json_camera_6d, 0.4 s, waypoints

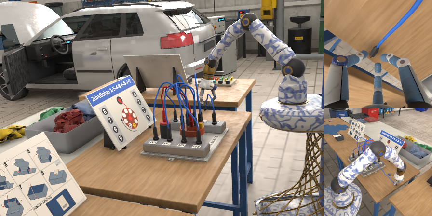R 254 -30 2112, -13 96 24, -99 -15 7, 28, tips 0 -35 147, 13 8 147, -13 8 147. Base. Camera 1496, -9 -95 -30
{"arm": {"position": [0.254, -0.030, 2.112], "rotation": [-0.103, 0.232, -0.967, -0.986, -0.151, 0.069], "gripper": 0.028, "thumb": [0.000, -0.035, 0.147], "index": [0.013, 0.008, 0.147], "middle": [-0.013, 0.008, 0.147]}, "base": [0.000, 0.000, 0.000]}

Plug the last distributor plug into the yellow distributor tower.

{"arm": {"position": [0.253, -0.027, 2.113], "rotation": [-0.103, 0.233, -0.967, -0.987, -0.147, 0.070], "gripper": 0.026, "thumb": [0.000, -0.035, 0.147], "index": [0.012, 0.007, 0.146], "middle": [-0.012, 0.007, 0.146]}, "base": [0.000, 0.000, 0.000]}
